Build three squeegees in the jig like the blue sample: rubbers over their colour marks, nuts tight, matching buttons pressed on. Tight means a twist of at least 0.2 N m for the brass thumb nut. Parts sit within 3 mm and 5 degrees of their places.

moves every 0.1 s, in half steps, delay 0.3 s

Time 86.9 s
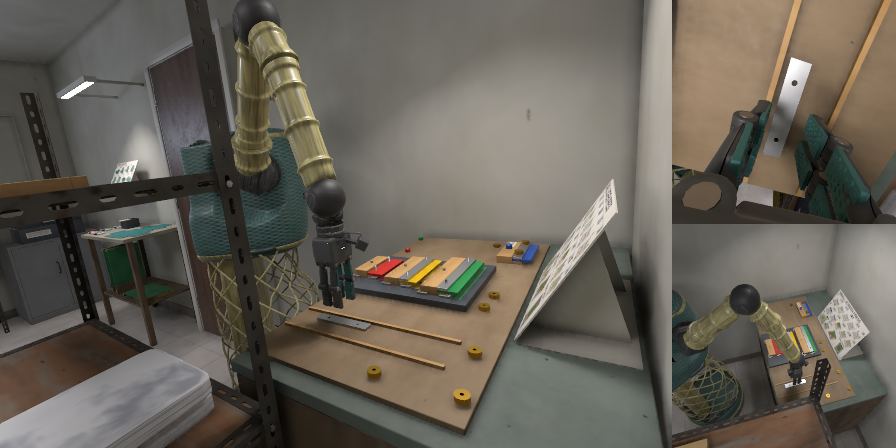C511 R494577438500600501441501420038e463411480

R502500502
hold
hold
R498516502498500500463
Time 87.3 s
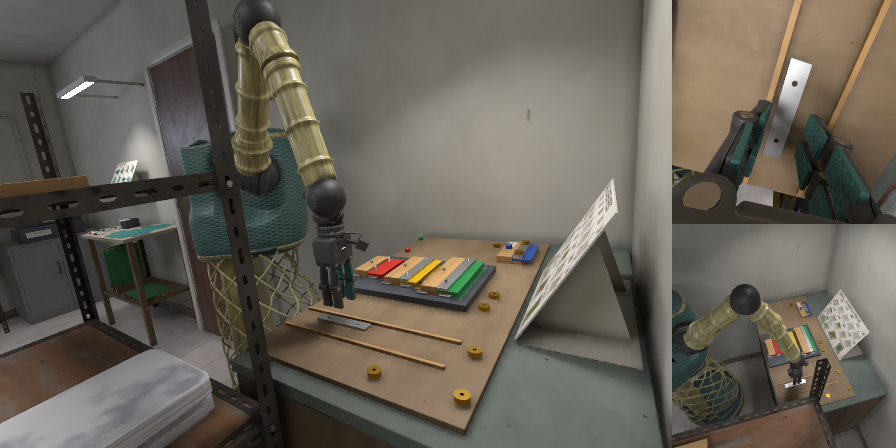C511 R494577438500600501441501420038e464411480

R500536502
R500546500
R500546498
R498536502
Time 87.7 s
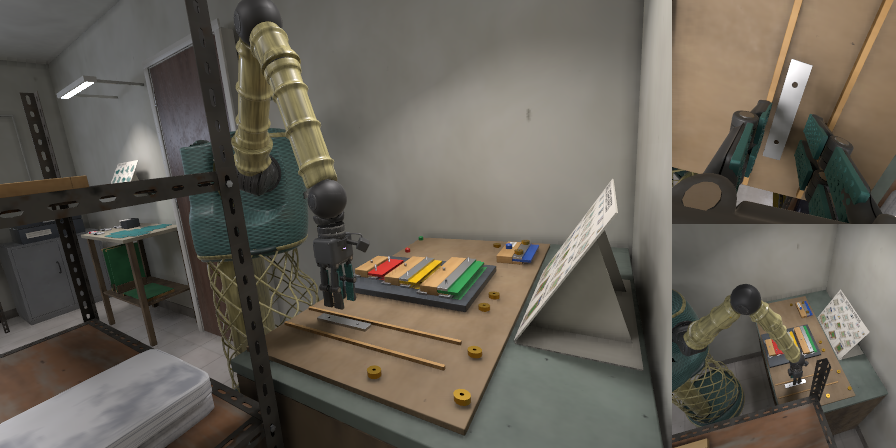C511 R494580438500600500441500420026e466414478

R500522502
R496510496
R493504491
R489504485
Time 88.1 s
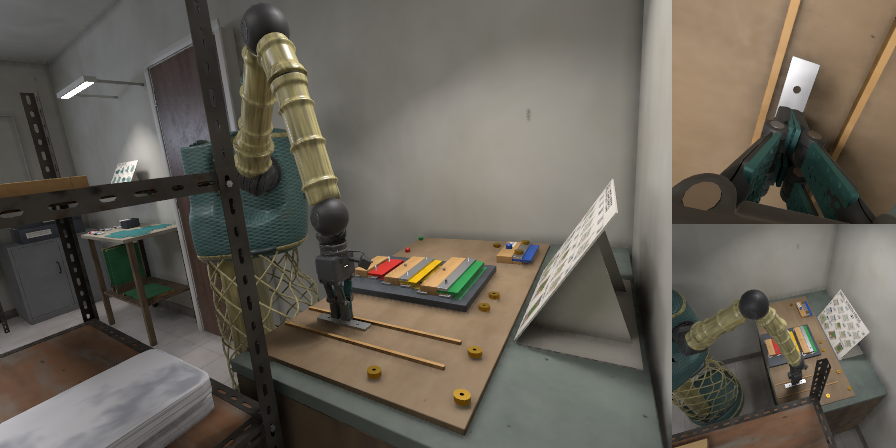C511 R494589438499600501441500420000e469419474

R491504487
R494504494
R498502500
R498492500
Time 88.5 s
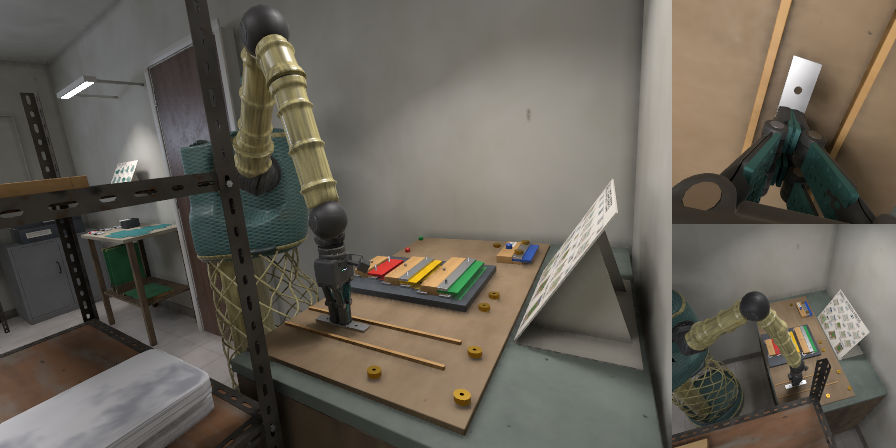C511 R492589435500600500441500420000e467420472

R498484500
R498484502
hold
hold
